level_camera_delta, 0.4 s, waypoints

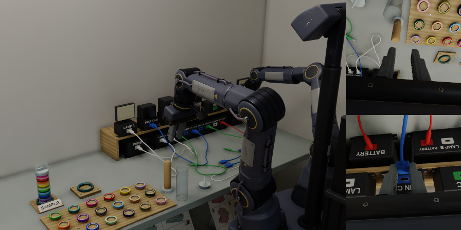R 323 661 2008, -35 82 46, -79 1 -62, 19. L 10 546 1322, -18 95 25, -80 0 -61, 25. Base. Camera 1593, 0 34 94, 100 0 0

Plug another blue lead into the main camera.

R495496508501500501481 L500500500500500500500 B500500500
